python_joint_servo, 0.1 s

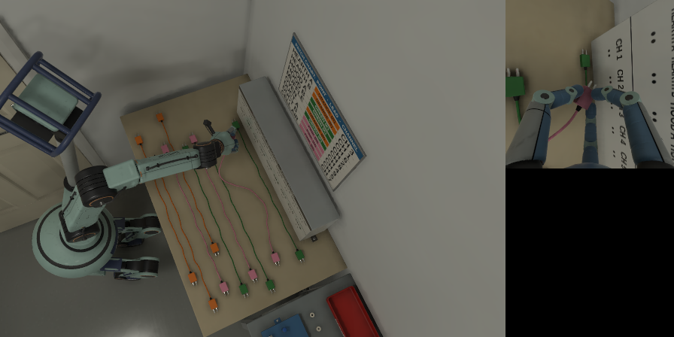R joints -22 5 90 33 39 3, 551 307 93, 38 59 -71, 92 -18 34, 19, tips 0 -20 146, 10 6 142, -18 13 146. Torso joints 5. Base. Camera 496 -347 1478, 9 35 -93, 100 -4 8
arm.servo_j([-0.385, 0.090, 1.571, 0.582, 0.686, 0.052])
arm.gripper.move(0.019)
arm.move_thumb(0.000, -0.020, 0.146)
arm.move_index(0.010, 0.006, 0.142)
arm.move_middle(-0.018, 0.013, 0.146)
torso.move(0.005)
base.move(0.000, 0.000, 0.000)

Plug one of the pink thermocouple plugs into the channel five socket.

arm.servo_j([-0.384, 0.055, 1.614, 0.454, 0.591, 0.266])
arm.gripper.move(0.004)
arm.move_thumb(0.000, -0.014, 0.144)
arm.move_index(0.011, 0.007, 0.143)
arm.move_middle(-0.012, 0.005, 0.143)
